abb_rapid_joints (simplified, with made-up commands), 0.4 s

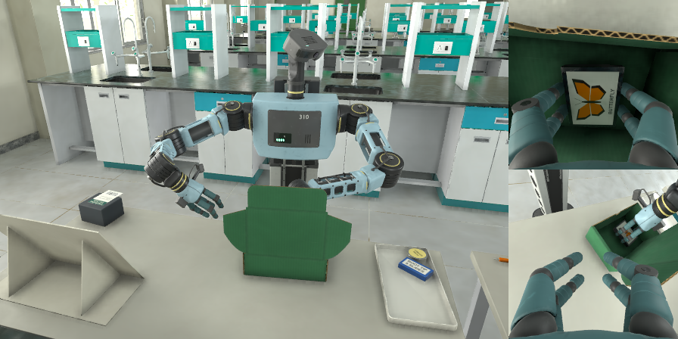R joints 67 51 -59 76 114 -103 -32, 478 -234 185, -32 57 -76, 57 76 33, 28, tips 19 -22 131, 19 22 131, -19 22 131, -19 -22 131. L joints 69 21 -85 88 70 -86 -19, 464 34 31, 0 -1 -100, -6 100 -1, 70, tips 19 42 131, 19 -44 131, -19 -44 131, -19 43 131. Torso joints 667. Base. Camera 1485 40 771, -91 -13 -40, -14 99 -1
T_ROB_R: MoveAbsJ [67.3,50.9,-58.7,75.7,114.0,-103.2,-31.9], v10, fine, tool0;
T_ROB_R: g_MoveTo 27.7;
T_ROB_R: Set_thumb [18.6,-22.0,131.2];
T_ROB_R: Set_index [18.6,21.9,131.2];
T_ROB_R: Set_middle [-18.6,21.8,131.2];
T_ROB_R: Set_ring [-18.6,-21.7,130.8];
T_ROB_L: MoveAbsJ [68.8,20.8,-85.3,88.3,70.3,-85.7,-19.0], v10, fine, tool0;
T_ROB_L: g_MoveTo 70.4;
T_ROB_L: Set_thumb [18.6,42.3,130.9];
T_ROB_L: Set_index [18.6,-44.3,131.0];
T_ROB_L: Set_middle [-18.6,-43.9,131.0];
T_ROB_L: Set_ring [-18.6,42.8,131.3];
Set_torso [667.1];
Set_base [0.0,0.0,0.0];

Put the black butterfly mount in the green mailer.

T_ROB_R: Set_thumb [18.6,-22.3,131.2];
T_ROB_R: Set_index [18.6,22.3,131.3];
T_ROB_R: Set_middle [-18.6,21.9,131.4];
T_ROB_R: Set_ring [-18.6,-22.5,131.2];
T_ROB_L: MoveAbsJ [67.7,20.5,-85.9,87.6,69.2,-84.4,-19.2], v40, fine, tool0;
T_ROB_L: g_MoveTo 55.4;
T_ROB_L: Set_thumb [18.6,27.6,129.9];
T_ROB_L: Set_index [18.6,-22.1,128.9];
T_ROB_L: Set_middle [-18.6,-21.8,128.8];
T_ROB_L: Set_ring [-18.6,22.1,129.3];
Set_base [-0.1,-0.2,0.0];
